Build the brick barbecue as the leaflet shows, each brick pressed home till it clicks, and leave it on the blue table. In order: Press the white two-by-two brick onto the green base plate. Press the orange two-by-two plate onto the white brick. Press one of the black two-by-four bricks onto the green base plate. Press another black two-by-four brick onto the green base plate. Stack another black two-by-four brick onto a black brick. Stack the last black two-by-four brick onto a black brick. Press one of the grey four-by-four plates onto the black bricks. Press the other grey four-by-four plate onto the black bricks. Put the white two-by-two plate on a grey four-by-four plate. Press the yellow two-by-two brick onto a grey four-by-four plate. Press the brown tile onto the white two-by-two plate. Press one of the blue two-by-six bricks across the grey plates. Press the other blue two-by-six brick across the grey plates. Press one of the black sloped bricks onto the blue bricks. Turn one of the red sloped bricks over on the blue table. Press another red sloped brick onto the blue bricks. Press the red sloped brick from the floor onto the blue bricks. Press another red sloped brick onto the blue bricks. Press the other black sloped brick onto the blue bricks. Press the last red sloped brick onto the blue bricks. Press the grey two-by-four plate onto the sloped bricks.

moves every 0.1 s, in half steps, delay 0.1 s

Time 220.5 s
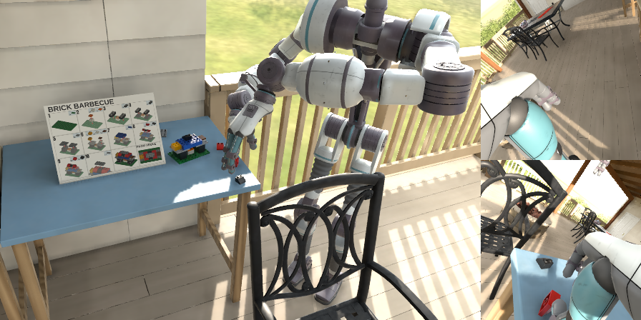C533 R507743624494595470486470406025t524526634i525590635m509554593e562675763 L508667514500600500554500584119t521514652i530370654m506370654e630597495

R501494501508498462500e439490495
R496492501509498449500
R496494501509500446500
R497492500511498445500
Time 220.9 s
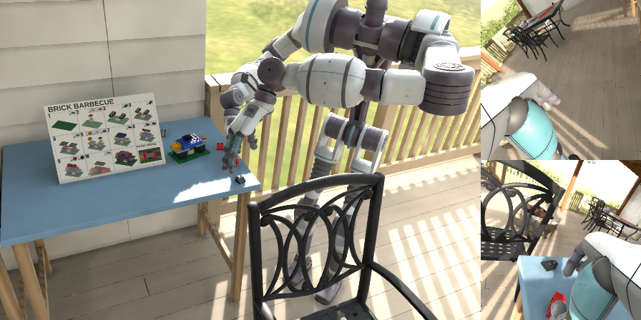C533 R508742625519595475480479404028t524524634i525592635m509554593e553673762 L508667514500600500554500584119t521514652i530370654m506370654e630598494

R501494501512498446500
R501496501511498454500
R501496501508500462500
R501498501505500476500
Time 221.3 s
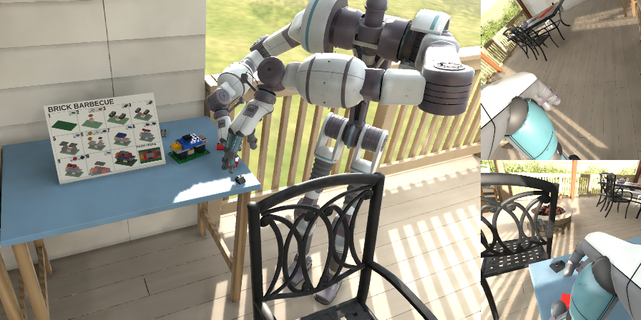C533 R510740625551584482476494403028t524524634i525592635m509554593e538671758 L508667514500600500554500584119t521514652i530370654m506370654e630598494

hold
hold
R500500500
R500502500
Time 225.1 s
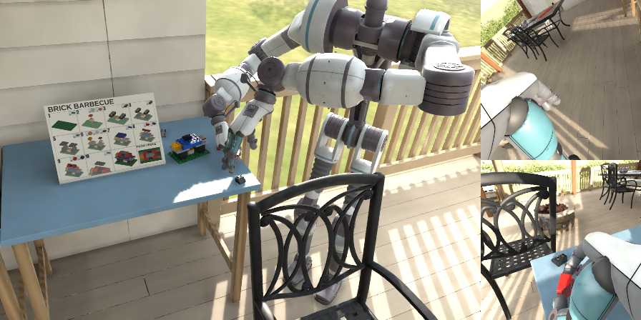C533 R510745625556581483476497403014t525534633i526580635m509556578e536674755 L508667514500600500554500584119t521514652i530370654m506370654e630598494

R476496481504498530500
R462492467506496547500
R455490460507496557500
R450492457507496562500
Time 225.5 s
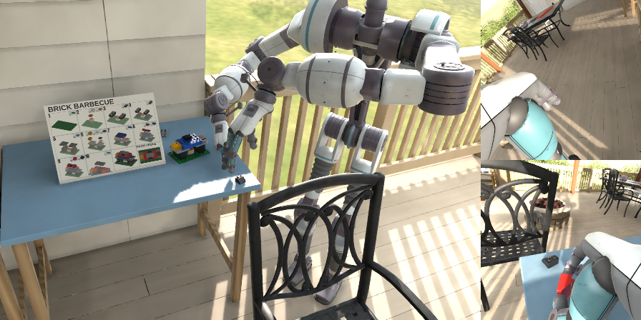C533 R504745621537592487479495402014t525534633i526580635m509556578e532672754 L508666514500600500554500584119t521514652i530370654m506370654e630598494

R450496457506496564500e500530477
R451500458506494564500e520554469
R450504459507496565500
R450512459507496565500
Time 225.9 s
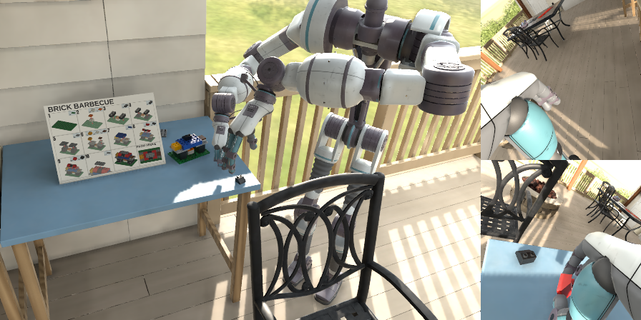C533 R492745613495600492486492401014t525534633i526580635m509556578e530676750 L508667514500600500554500584119t521514652i530370654m506370654e630598494

R451518458509496564500
R458524462507496557500
R471534473505498543500
R483538486502498526500
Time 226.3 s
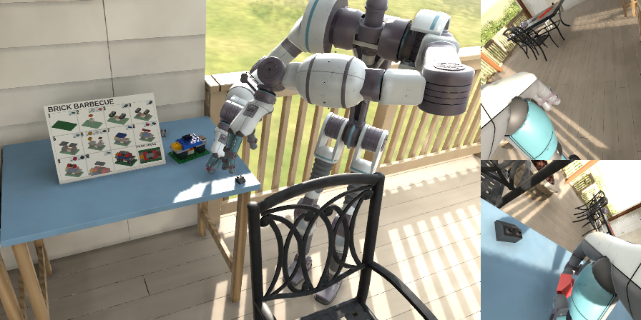C533 R481749605456590496492492401014t525534633i526580635m509556578e539691741 L508667514500600500554500584119t521514652i530370654m506370654e630598494

R493534496501500513500
R499524499
hold
hold
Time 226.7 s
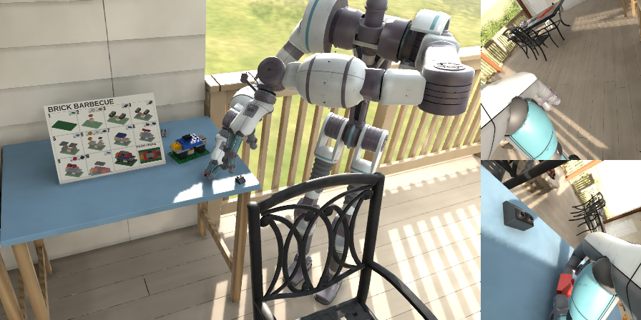C533 R479754604449586497493493401014t524534633i526580635m509556578e545697737 L508666514500600500554500584119t521514652i530370654m506370654e630598494

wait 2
Rt500502499i501496498
R499504501t501500500i500499500
Rt500499500i500501500
hold
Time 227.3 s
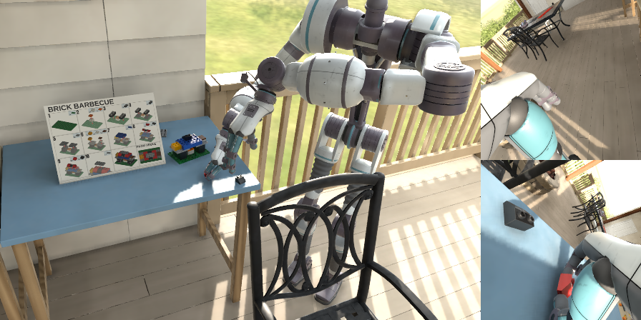C533 R479754604449586497493493401014t524534633i526581635m509556578e545697737 L508667514500600500554500584119t521514652i530370654m506370654e630598494

Rt500498500
Ri500501500
Rt500494501i499505500m500500501
Rt500492501i499508499m500499506
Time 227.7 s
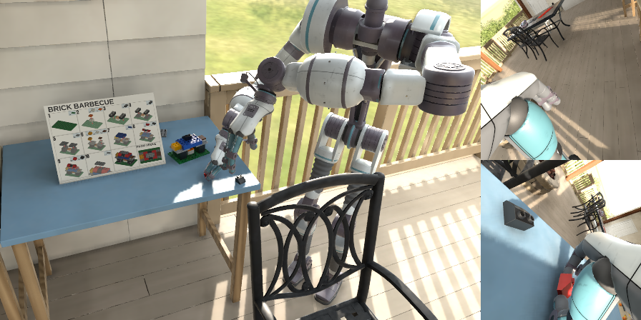C533 R479754604449586497493493401016t524532632i526583636m509556578e545697737 L508667514500600500554500584119t521514652i530370654m506370654e630598494

Rt500491501i499506499m500500507
Rt501493501i500502500m500500507
R501490501m500500507
R501466501m500499506
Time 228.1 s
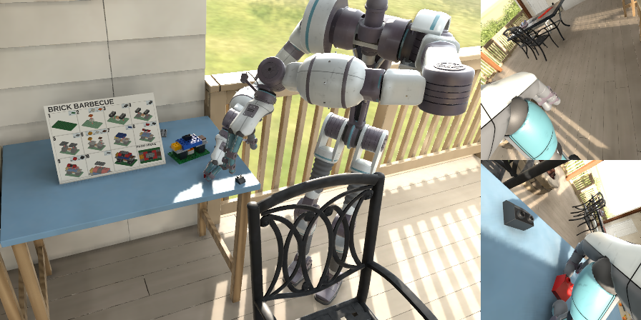C533 R479754604449586497493493400028t523524633i525590635m509556585e545697737 L508667514500600500554500584119t521514652i530370654m506370654e630598494

R500444500t501501501m500499505
R500436500t500504500
R500450500t500505500
R500474500
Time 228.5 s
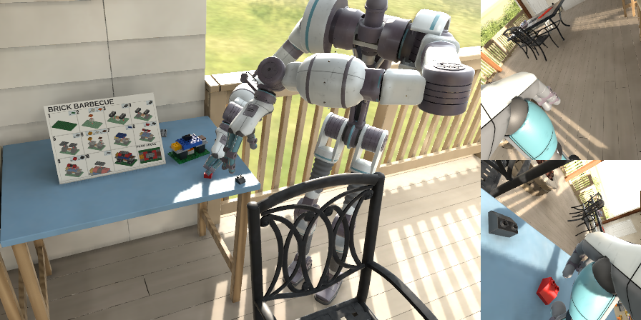C533 R479745604449586497493492401027t525524634i525589635m509555592e542695738 L508666514500600500554500584119t521514652i530370654m506370654e630598494

hold
hold
hold
R490478493497514494500t500499500i500501500
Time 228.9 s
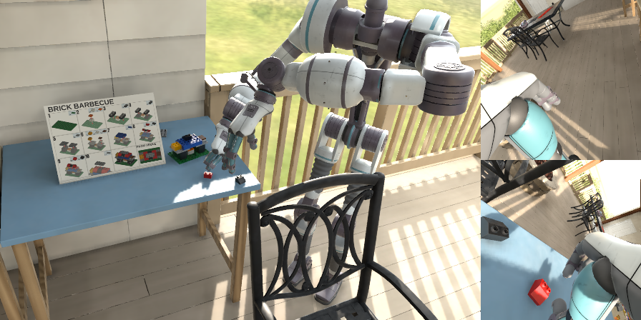C533 R479741604449586497493493401024t525527634i525589635m509555593e540694739 L508667514500600500554500584119t521514652i530370654m506370654e630598494

R479458487492532489500
R471450481488546484500
R466458480486552483500
R466462477485554484500
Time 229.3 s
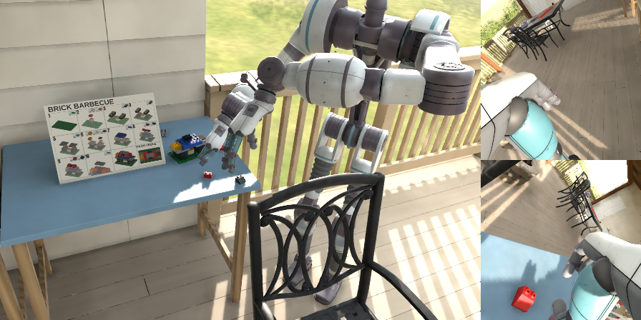C533 R475734601457590502470488405025t525526634i525590635m509555593e545702731 L508667514500600500554500584119t521514652i530370654m506370654e630598494

R465466478483554486500
R466470480482556487500
R465470481480556488500
R469472482479556493500
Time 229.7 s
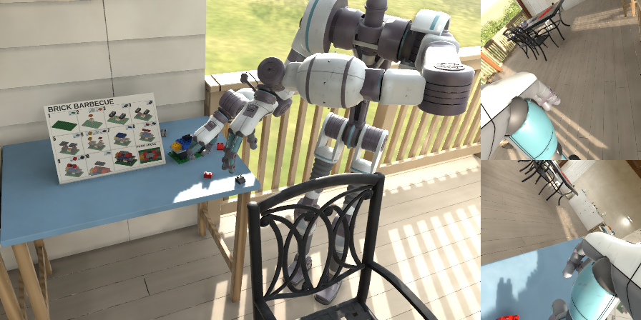C533 R468728597469595505435482426025t525526634i525590635m509555593e554716710 L508667514500600500554500584119t521514652i530370654m506370654e630598494

R473474484480556497500e537534397
R482482487482556501500e520518431
R492492494482556504500e505508468
R522526517480550508500e524498527
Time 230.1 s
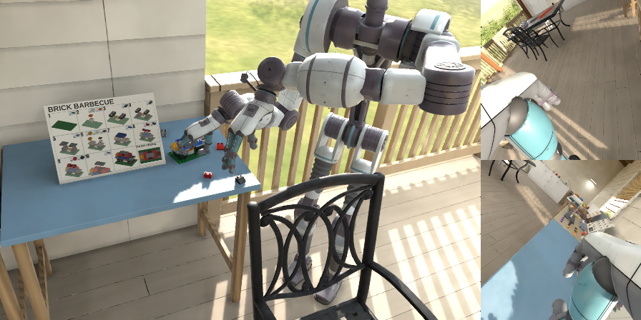C533 R464723593473596502412476459025t525526634i525590635m509555593e561724690 L508666514500600500554500584119t521514652i530370654m506370654e630597495

R550554535481544512500e548490567
R567570544487542510500e560490565
R566572537493542504500e537490542
R552572525497536500500e514492526
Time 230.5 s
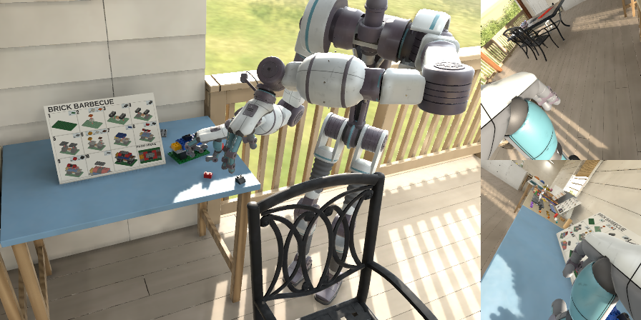C533 R473733600468595500406468492025t525526634i525590635m509555593e569723698 L508666515500600500554500584119t521514652i530370654m506370654e630597495

R531560515500524500500e510496507
R514538506501512499500
hold
hold
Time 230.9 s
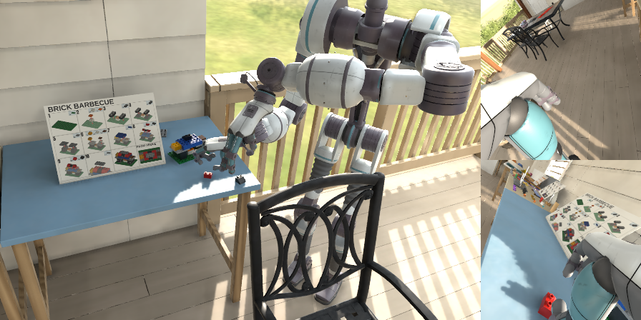C533 R479743603468595504406467506025t525526634i525590635m509555593e573722701 L508667514500600500554500584119t521514652i530370654m506370654e630598495

R501500501501500499500
hold
R500504500
R497514500
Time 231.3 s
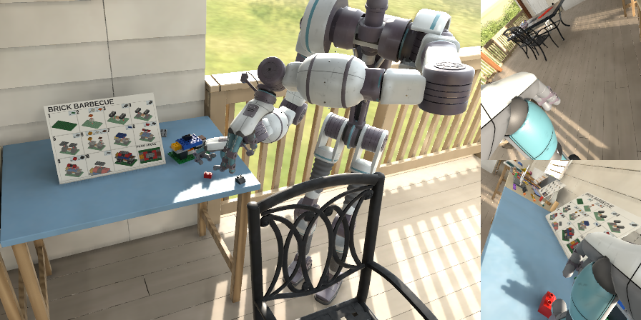C533 R479743603468595505405468506025t525526634i525590635m509555593e573722701 L508667514500600500554500584119t521514652i530370654m506370654e630597495

R499528501
R500536503
R503538503
R501532501e501498504
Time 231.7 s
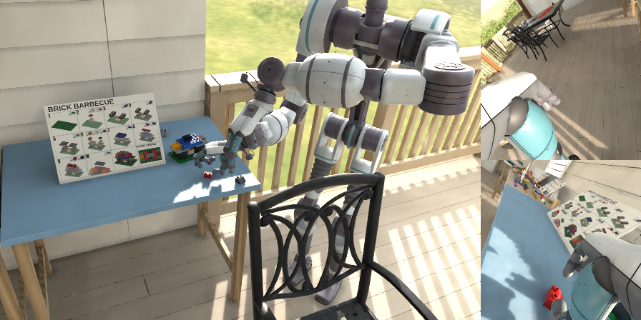C533 R479749604468595505405468506025t525526634i525590635m509555593e574722701 L508667514500600500554500584119t521514652i530370654m506370654e630597495

R499524501500502500500
R499512501
hold
R500506500501500501500t500499500
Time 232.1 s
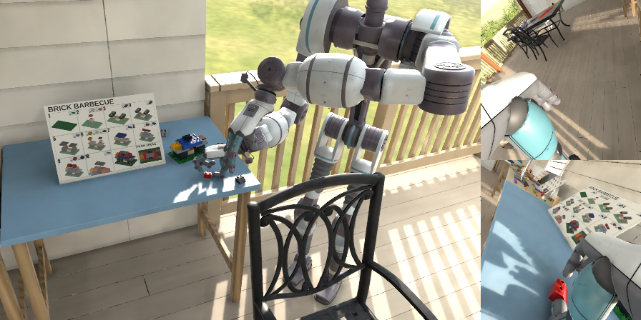C533 R479752604469595505405469507025t524526633i525590635m509555593e574722702 L508666514500600500554500584119t521514652i530370654m506370654e630597495

hold
Rt500499500
Rt500501500i500498500
Rt500505500i500494500
Rt500509500i501491500
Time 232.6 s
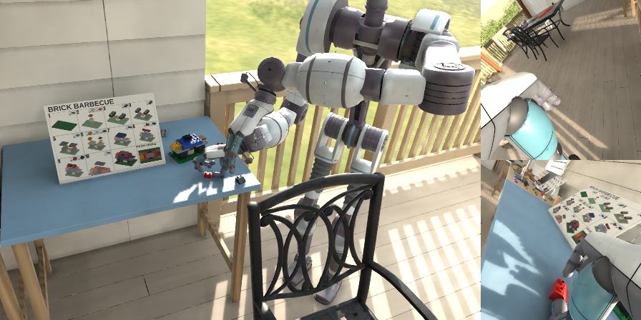C533 R479752604469595506405469507025t524527633i525590635m509555593e574722701 L508667514500600500554500584119t521514652i530370654m506370654e630598495

Rt500511500
R497504500t500509500i501495500
Rt500496499i500499499
Rt501497498i500496498m500500499
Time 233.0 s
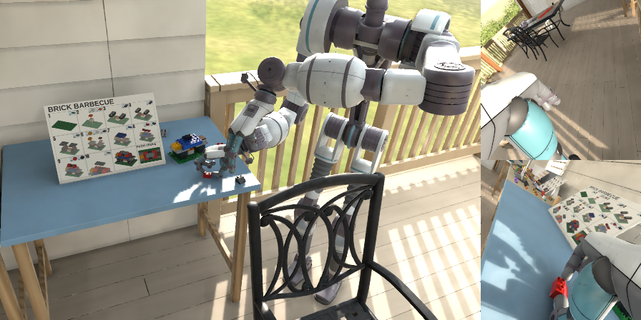C533 R480752604469595506405469507013t523534634i526582636m509555593e575722701 L508667514500600500554500584119t521514652i530370654m506370654e630597495

Rm500499496
Rt501500500i500496499
Rt501502500m500500496
R501506499t501503500i501495499m500500496
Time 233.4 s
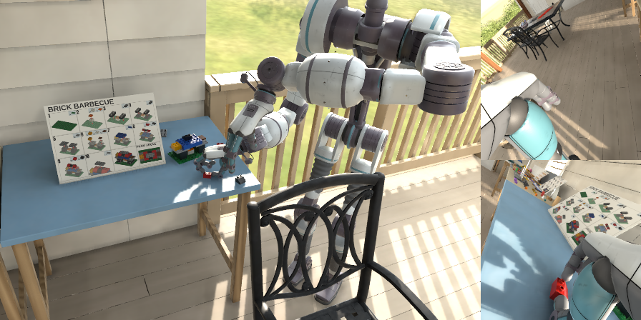C533 R479752604469595506405468507014t524532632i526580635m509554589e574722701 L508667514500600500554500584119t521514652i530370654m506370654e630597495

Rt501504499i501494498m500500496
Ri501493498m500500496
Rm500500496
hold
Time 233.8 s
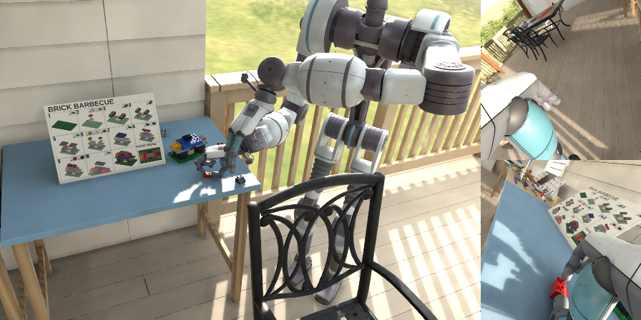C533 R479752604468595506406468507013t524534633i526581635m509554584e575722701 L508666514500600500554500584119t521514652i530370654m506370654e630597495

Rm500500497
hold
R497504500m500501498
R497498500
R499484499
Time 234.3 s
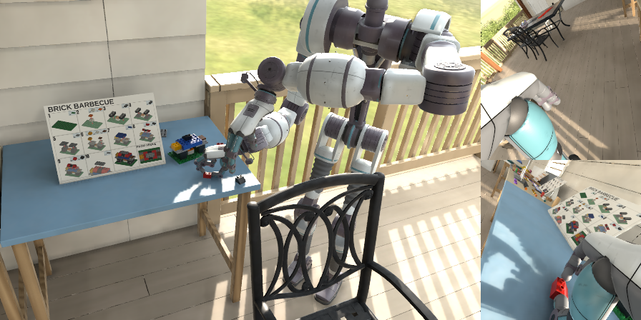C533 R479752604468595506406468507014t524534633i526581636m509555580e575722701 L508667514500600500554500584119t521514652i530370654m506370654e630597495

R500470500
R500462500
R501466501e489500500
R500478500e489500500
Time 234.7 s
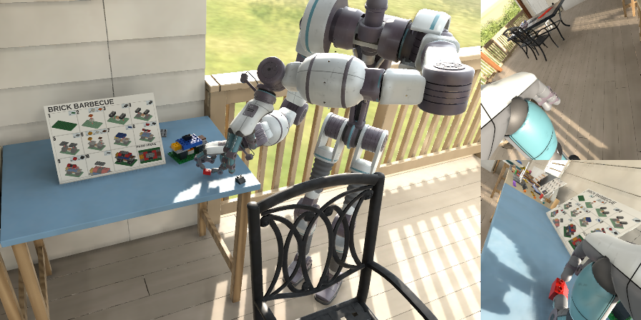C533 R479747604468595506406468507014t525533633i526580636m509555579e574722701 L508666514500600500554500584119t521514652i530370654m506370654e630597495

Re494500500
hold
R500500500
R500496506500498500500
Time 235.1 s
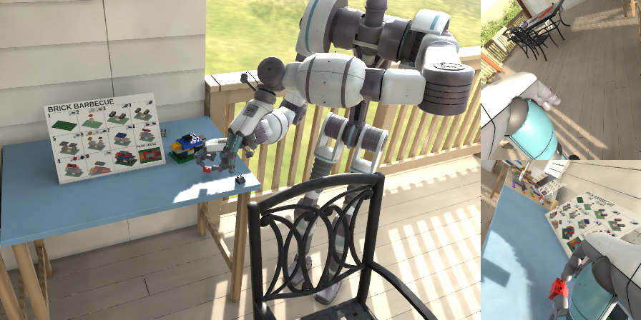C533 R479745604468595506406468507014t525533633i526580636m509555579e573722701 L508667514500600500554500584119t521514652i530370654m506370654e630597495

R488482531500486497500
R478466560499472496500
R469454586499462496500e449426652
R464448596496456496500e442398673
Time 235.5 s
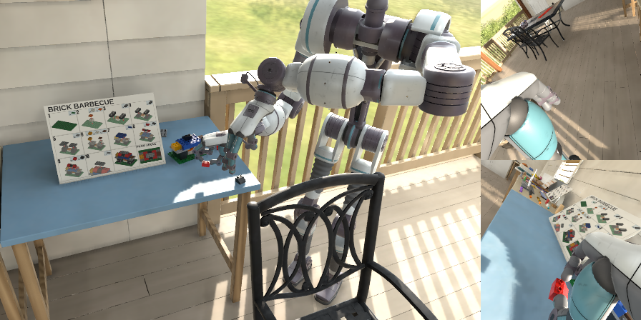C533 R476740611470595502405470495013t525533633i526580636m509555579e570718710 L508667514500600500554500584119t521514652i530370654m506370654e630598494

R464448598496454496500e443374674
R464450598496454493500e479380651
R463456600497454494500e510390623
R460462603496454496500e524394605
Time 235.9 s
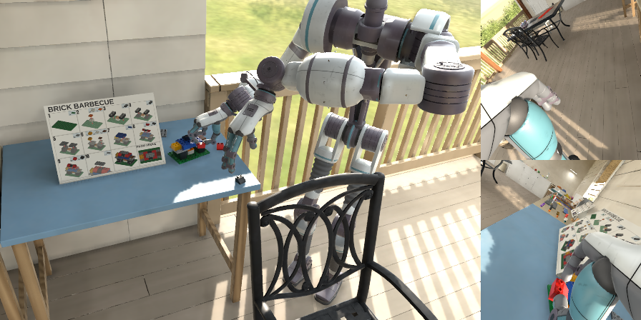C533 R469730631475596491410473466013t525533633i526580636m509555579e560696743 L507666515500600500554500584119t521514652i530370654m506370654e630597495

R461472604496456496500e517390595
R460484600496460496500e500386583
R472508572497474497500t500504499i500497499m500501499e492414558
R482526536497488500500t499499502i499503502m500499513e492456527
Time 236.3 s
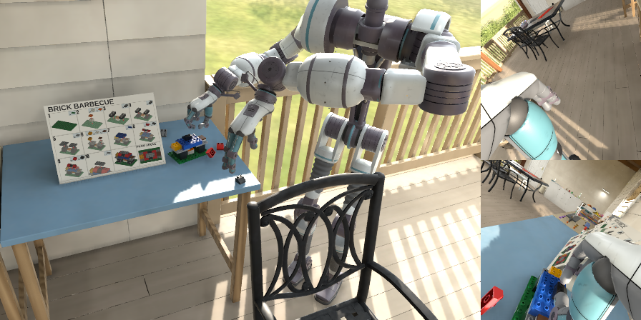C533 R462725650482597483423475441008t525536632i527574633m509555579e562674763 L508667514500600500554500584119t521514652i530370654m506370654e630597495

R493524510497496500500t499502502m500499514e498488507
Re501502499
Rt500502500
hold
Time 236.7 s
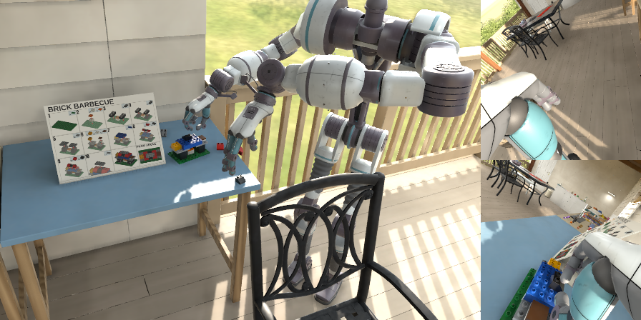C533 R460729653483597481425475439007t524538634i526577635m509554593e561668767 L508668514500600500554499584119t521514652i530370654m506370654e630598494

hold
hold
hold
hold
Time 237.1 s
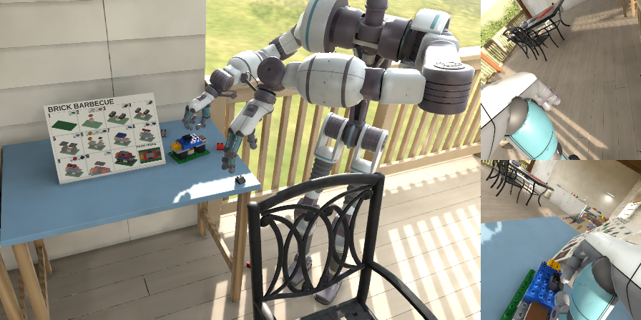C533 R460729653483597481425474439006t524539633i526577635m509554593e561669766 L508666514500600500554500584119t521514652i530370654m506370654e630597495

L500500500
hold
hold
hold
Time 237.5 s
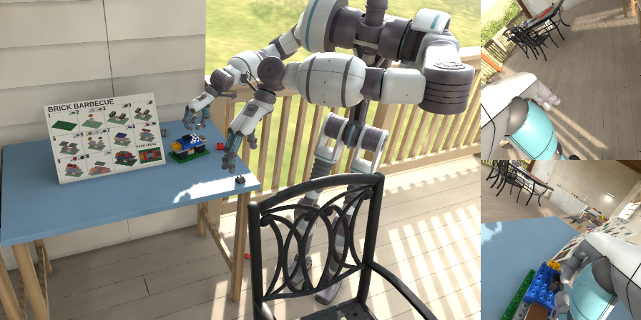C533 R460729653483597481425474439006t524539633i526577635m509554593e561669766 L508666514500600500554500584119t521514652i530370654m506370654e630597495

hold
hold
hold
hold
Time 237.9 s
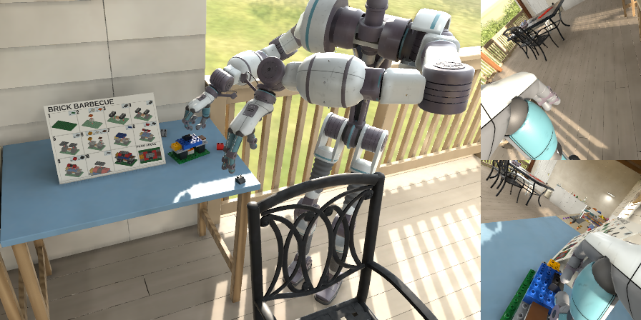C533 R460729653483597481425475439006t524539633i526577635m509554593e561669766 L508666514500600500554500584119t521514652i530370654m506370654e630597495

hold
hold
Re506510494
Re523532483
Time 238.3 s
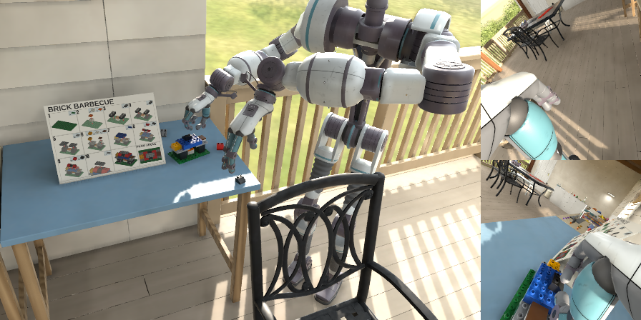C533 R460729653483597481425475439006t524539633i526577635m509554593e561669766 L508666514500600500554500584119t521514652i530370654m506370654e630597495

Re533546474
Re542556468
R499496499e542560463
Re537554464
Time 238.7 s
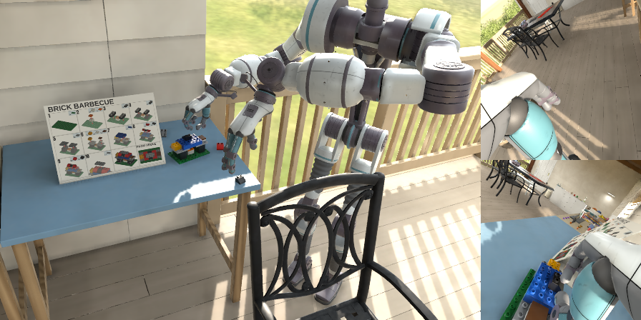C533 R460729652483597481425474439006t524539633i526577635m509554593e567677762 L508666514500600500554500584119t521514652i530370654m506370654e630597495

hold
R499498499
hold
hold
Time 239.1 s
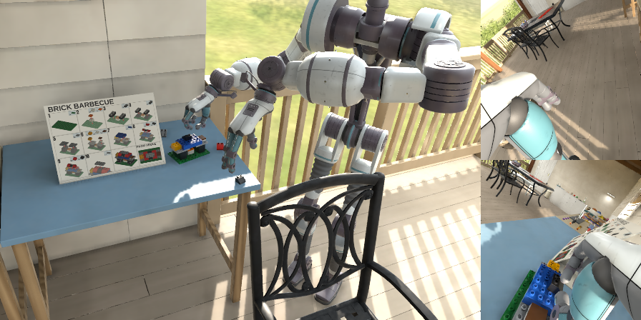C533 R460729652483597481425475439006t524539633i526577635m509554593e571683757 L508666514500600500554500584119t521514652i530370654m506370654e630596495

hold
R476480509496502501500t500498500i500502500
R449462522491506503500t500495500i499505500
R419462534484508504500t500492501i499508500
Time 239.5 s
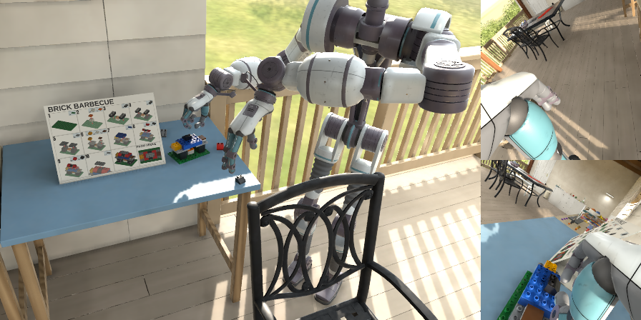C533 R457726654482596479424473441008t524538633i526579635m509554593e571683758 L508666514500600500554500584119t521514652i530370654m506370654e630597495

R403476541483510503500t500492502i499508500
R396486542484514504500t500495500
R403488538487514501500e462510487
R439494523493510501500e473510487
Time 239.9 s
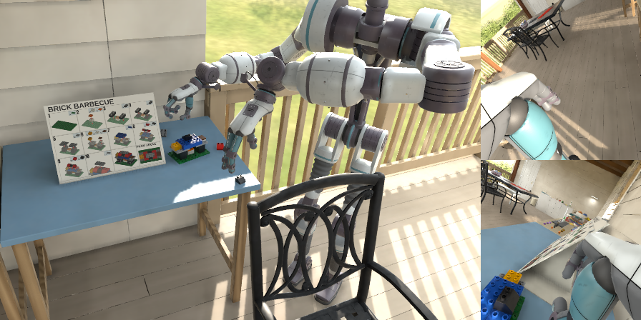C533 R438721661478593471420466450021t524530634i525587635m509554593e562680759 L507666514500600500554500584119t521514652i530370654m506370654e630597495

Re492506494
hold
hold
hold
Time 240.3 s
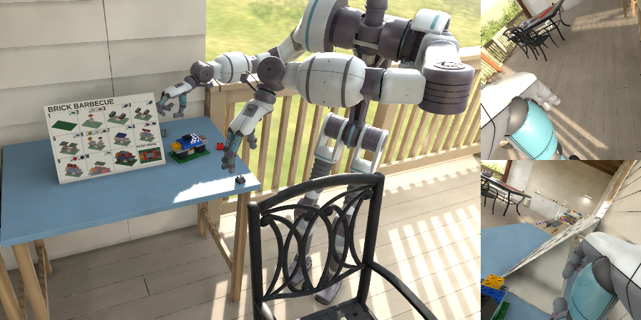C533 R432721663477592469419465453021t524529633i525588635m509554593e558681758 L508666514500600500554500584119t521514652i530370654m506370654e630597495

hold
R460498513497510494500
R420496527496518490500
R393500525497520489500
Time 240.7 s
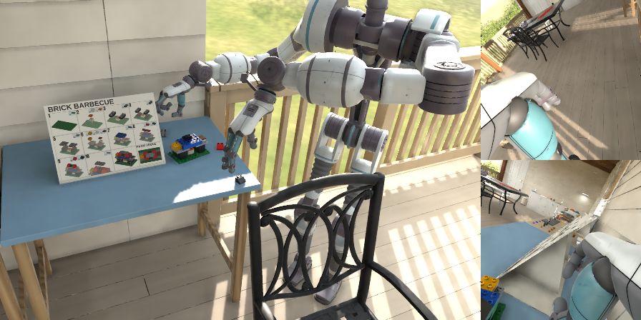C533 R428720665478592469416466457021t524529633i525588635m509554593e557681757 L508666514500600500554500584119t521514652i530370654m506370654e630597495

R391510516502516490500
R390522498506506492500
R393534481511494495500
R399544467514484500500
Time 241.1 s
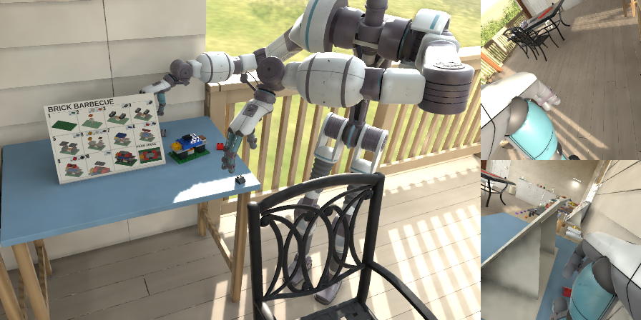C533 R406724666483594472411473463021t524529633i525588635m509554593e540682750 L508666514500600500554500584119t521514652i530370654m506370654e630597495

R405550459515478505500
R413554456518472507500
R420550457518468507500e396462444
R427546465518462507500
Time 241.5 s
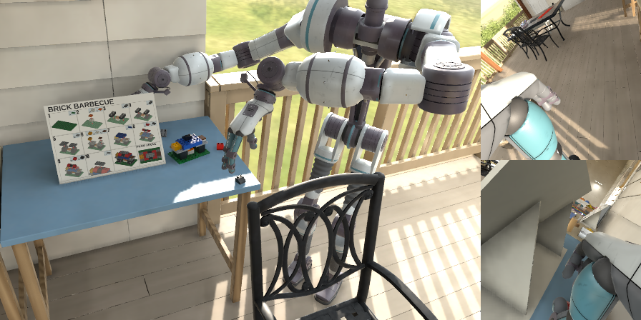C533 R388734658485597480420476445021t524529633i525588635m509554593e515673742 L508666514500600500554500584119t521514652i530370654m506370654e630597495

R434542472520454506500e408474425
R445532483521450505500e419480422
R456520492520448503500e429484424
R470510501520446503500e441490424
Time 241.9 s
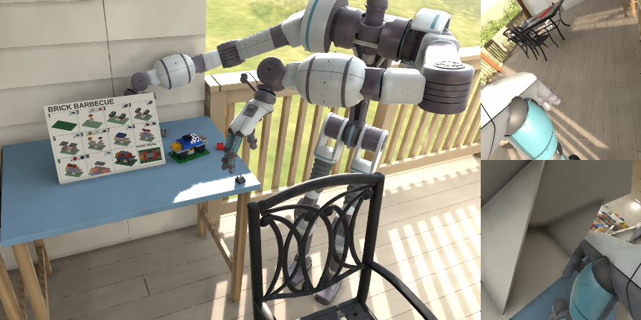C533 R375742654487598488443483420021t524529633i525588635m509554593e497668728 L508666514500600500554500584119t521514652i530370654m506370654e630597495

R480506508523444503500e445488425
R490500513524442505500
R497496520525440503500
R501494524525440506500
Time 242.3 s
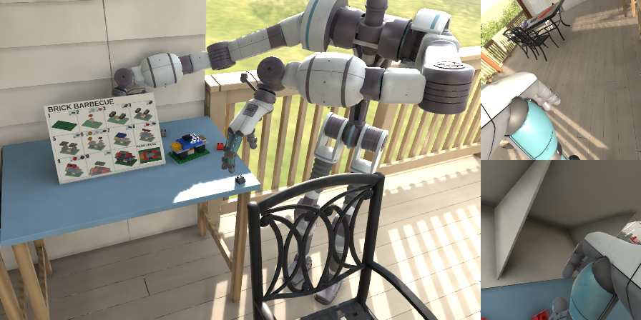C533 R372743656487599498480495402021t524529633i525588635m509554593e486665713 L508666514500600500554500584119t521514652i530370654m506370654e630597495

R504492524524440508500
R508498526524440510500
R507498527522440512500
R507502527520446512500
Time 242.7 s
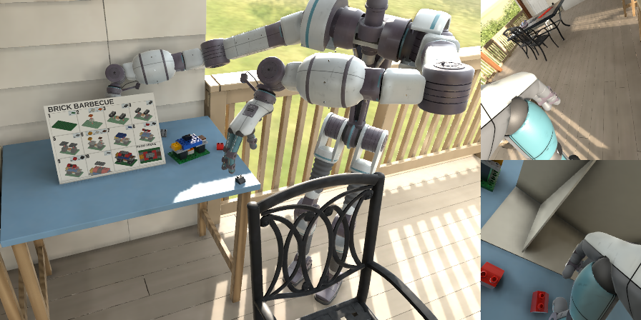C533 R372742661479598506522511403021t524529633i525588635m509554593e479660705 L508666514500600500554500584119t521514652i530370654m506370654e630597495

R507510521515456510500
R505512514511472506500
R503508506
R500502500503496500500
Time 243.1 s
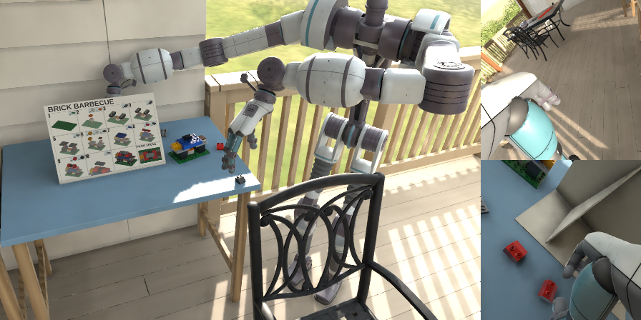C533 R373743665471595508546521414021t524529633i525588635m509554593e477658702 L508666514500600500554500584119t521514652i530370654m506370654e630597495

hold
R500500500500500500500
hold
hold
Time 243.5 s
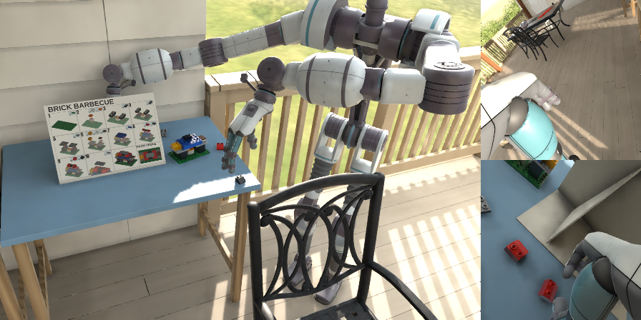C533 R373743665471595508547521414021t524529633i525588635m509554593e477658702 L508666514500600500554500584119t521514652i530370654m506370654e630597495

Re504514490
Re507526485
R500500500e509530480
Re507528482
